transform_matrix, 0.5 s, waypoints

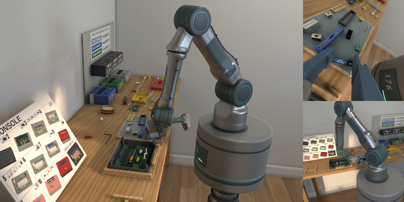R 350 -56 21, -13 -71 -69, -99 9 10, 50. Base. Camera 675 1180 660, -21 -91 -35, -98 21 4
matrix: 0.009 -0.991 -0.132 0.350 -0.701 0.088 -0.708 -0.056 0.713 0.099 -0.694 0.021; gripper: 0.050
base: 0.000 0.000 0.000

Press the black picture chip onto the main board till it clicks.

matrix: 0.016 -0.990 -0.139 0.349 -0.699 0.088 -0.709 -0.056 0.715 0.108 -0.691 0.027; gripper: 0.047
